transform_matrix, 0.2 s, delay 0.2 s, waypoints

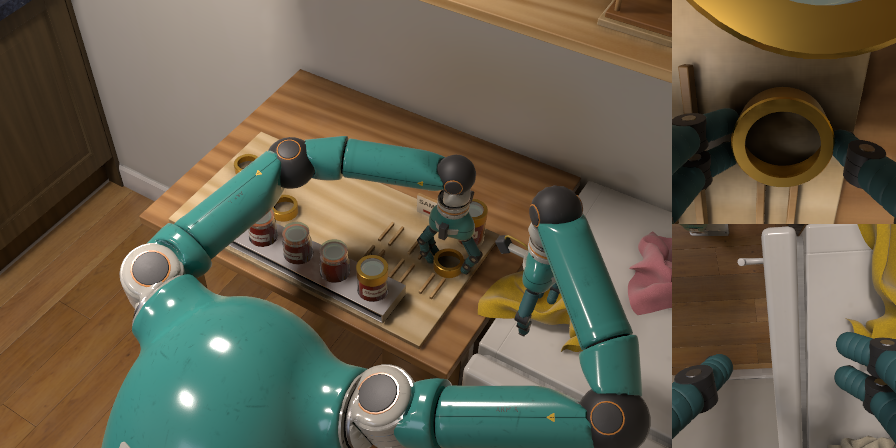R 379 -336 213, 0 0 -100, 100 0 0, 63, tips 0 -41 146, 12 40 146, -12 40 147. L 539 -99 33, 0 0 -100, 1 -100 0, 54, tips 0 36 146, 12 -35 147, -12 -35 147. Base. Camera -513 -597 1383, 55 40 -73, 56 -83 -4
right matrix: 0.004 1.000 -0.003 0.379 1.000 -0.004 0.002 -0.336 0.002 -0.003 -1.000 0.213; gripper: 0.063; thumb: 0.000 -0.041 0.146; index: 0.012 0.040 0.146; middle: -0.012 0.040 0.147
left matrix: 1.000 0.013 -0.001 0.539 0.013 -1.000 -0.002 -0.099 -0.001 0.002 -1.000 0.033; gripper: 0.054; thumb: 0.000 0.036 0.146; index: 0.012 -0.035 0.147; middle: -0.012 -0.035 0.147
base: 0.000 0.000 0.000

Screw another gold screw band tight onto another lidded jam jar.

right matrix: 0.004 1.000 -0.003 0.379 1.000 -0.004 0.002 -0.336 0.002 -0.003 -1.000 0.212
left gripper: 0.035; thumb: 0.000 0.000 0.133; index: 0.012 -0.005 0.139; middle: -0.012 -0.006 0.139
base: -0.001 0.000 0.000
